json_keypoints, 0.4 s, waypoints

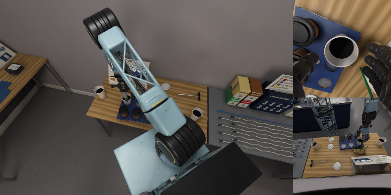R 679 -2 170, 1 0 -100, 94 -34 1, 101, tips 0 -63 176, 30 60 178, 0 61 178, -30 60 178. Base. Camera 0 169 1177, 47 -26 -84, -49 -87 0
{"arm": {"points": [678.1, -2.1, 290.0, 622.4, 18.7, 169.6, 735.6, -22.6, 170.4], "thumb": [0.0, -62.9, 176.0], "index": [30.3, 59.8, 178.3], "middle": [0.0, 60.9, 178.4], "ring": [-30.3, 60.2, 178.4]}, "base": [0.0, 0.0, 0.000]}

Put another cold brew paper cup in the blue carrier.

{"arm": {"points": [784.7, 94.7, 299.6, 728.7, 115.2, 179.4, 841.4, 74.2, 179.8], "thumb": [0.0, -63.2, 176.0], "ring": [-30.3, 60.6, 178.4]}, "base": [0.3, 0.0, 0.000]}
